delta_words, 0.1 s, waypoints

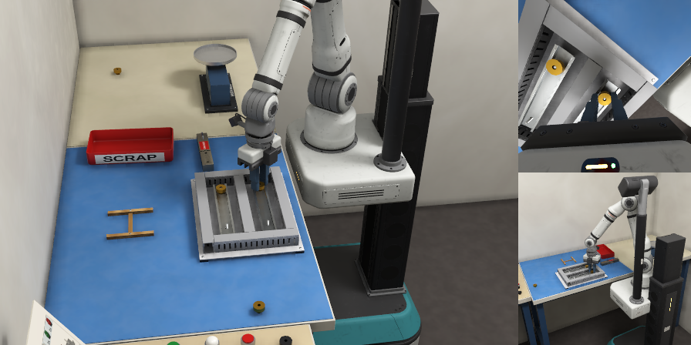R 6 1065 1484, 0 100 0, 66 0 75, 23. Base. Camera 1959, 0 57 82, 100 0 0

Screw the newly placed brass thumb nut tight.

R right 0 cw 13 close 23 B499500500
